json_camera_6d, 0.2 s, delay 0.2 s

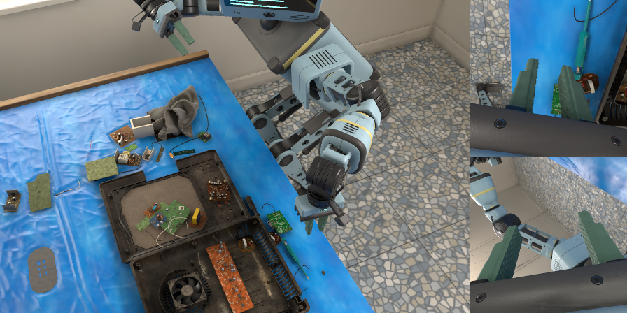R -144 -329 1455, 62 78 0, -33 27 91, 62. L 207 185 1278, 0 69 72, -96 21 -19, 24. Camera 1188, 1 -66 -75
{"right": {"position": [-0.144, -0.329, 1.455], "rotation": [-0.711, 0.560, -0.424, -0.330, 0.266, 0.906], "gripper": 0.062}, "left": {"position": [0.207, 0.185, 1.278], "rotation": [0.281, 0.693, -0.664, -0.960, 0.205, -0.192], "gripper": 0.024}}

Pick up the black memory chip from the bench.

{"right": {"position": [-0.143, -0.323, 1.432], "rotation": [-0.675, 0.571, -0.467, -0.252, 0.417, 0.873], "gripper": 0.062}, "left": {"position": [0.224, 0.263, 1.281], "rotation": [0.421, 0.655, -0.627, -0.907, 0.307, -0.288], "gripper": 0.024}}
